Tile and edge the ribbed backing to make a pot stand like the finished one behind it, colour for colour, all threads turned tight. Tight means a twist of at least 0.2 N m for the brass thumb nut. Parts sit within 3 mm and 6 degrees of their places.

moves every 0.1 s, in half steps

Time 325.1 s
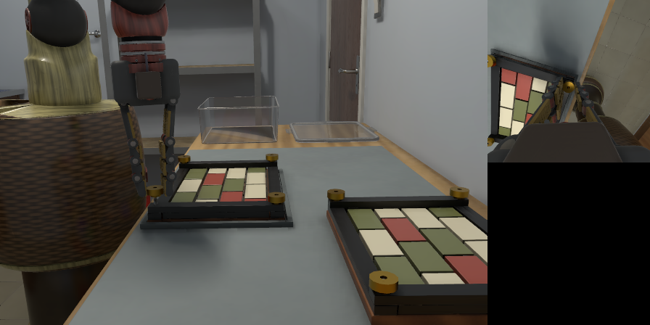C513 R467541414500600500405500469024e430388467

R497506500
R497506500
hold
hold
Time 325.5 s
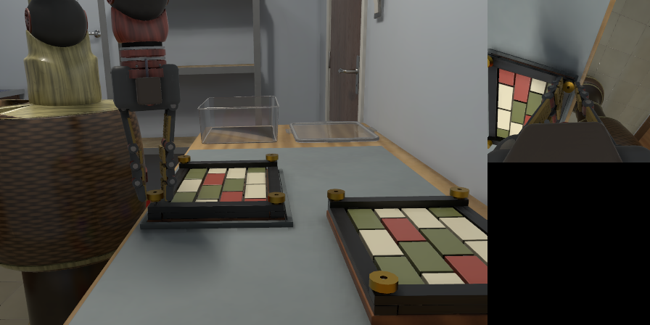C513 R467542414500600500405500469024e431389466

Re508496486
hold
hold
R499500501
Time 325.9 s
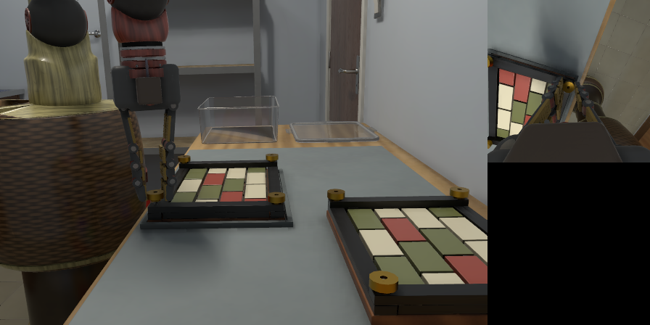C513 R467542414500600500405500469024e431389466

R499504501
R499504501
R499502501
hold
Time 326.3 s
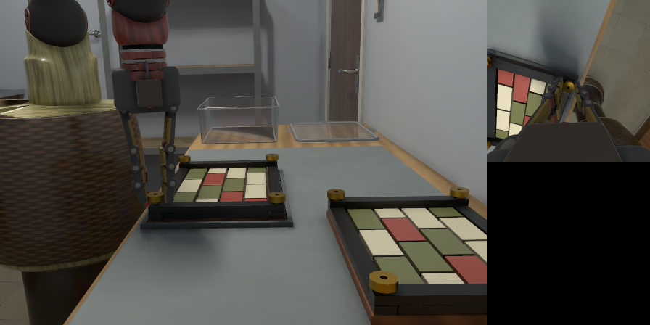C513 R467543414500600500405500469024e432389465

R499502501500506500500
R499502501500542500500
R499502501501580499500
R499502501501602499500
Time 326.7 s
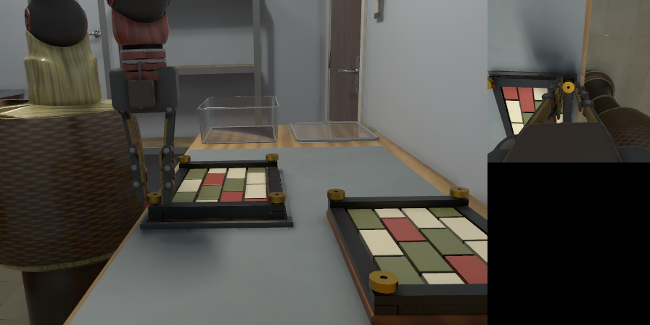C513 R467543414500600500400500505024e432389465

R499502501501608499500
R499502501500608500500
R499502501501608499500
R499502501500608497500
